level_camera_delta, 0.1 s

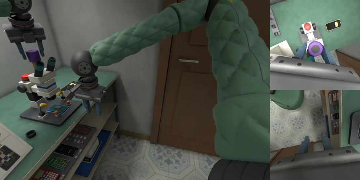R -170 360 417, -1 100 0, -96 -1 27, 40. L -432 160 551, -25 94 24, 72 1 70, 54. Base. Camera 1292, 0 52 85, 100 0 0

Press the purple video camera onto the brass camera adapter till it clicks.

R500500499500500500500 L500498499500500500500 B500500500
